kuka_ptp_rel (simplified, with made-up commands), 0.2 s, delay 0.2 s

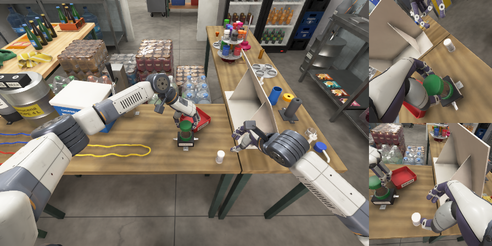R joints 28 40 -42 119 28 -68 75, 531 -108 144, 9 49 -87, 98 -19 0, 46, tips 15 16 124, 24 77 125, 6 77 125, -10 40 66, -21 39 60. L joints 61 28 -64 71 90 -67 -51, 610 88 115, 0 1 -100, -12 99 1, 44, tips 17 -16 124, 24 -75 125, 5 -74 125, -10 -41 58, -21 -40 53. Torso joints 771. Base. Head 10 48. Camera 129 13 662, 67 11 -74, 17 -99 0

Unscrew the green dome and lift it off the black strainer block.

R: GRIP(45.3)
L: PTP_REL {A1 -1.74, A2 0.64, A3 -0.36, A4 6.72, A5 -17.53, A6 -0.83, A7 28.61}
L: GRIP(28.3)
L: SET_ring({ring_x -0.9, ring_y -1.0, ring_z -1.2})
